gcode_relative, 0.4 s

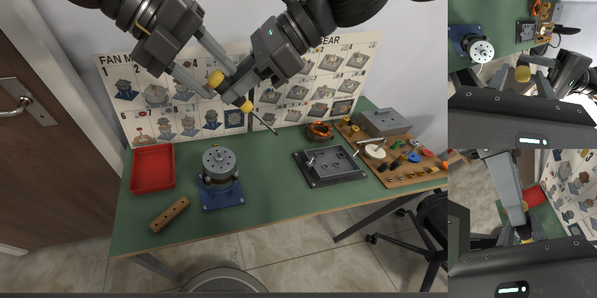R 426 -9 318, 0 70 -71, 100 -1 0, 33. L 426 14 338, 0 -70 -71, 0 -71 70, 56. Base. Head 0 50. Camera 127 0 509, 64 0 -77, 0 -100 0

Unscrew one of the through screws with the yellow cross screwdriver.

T1 G91 G1 X0.0 Y0.0 Z0.0 A0.0 B0.0 C0.0 S0.3
T2 G91 G1 X-0.6 Y-21.5 Z-21.2
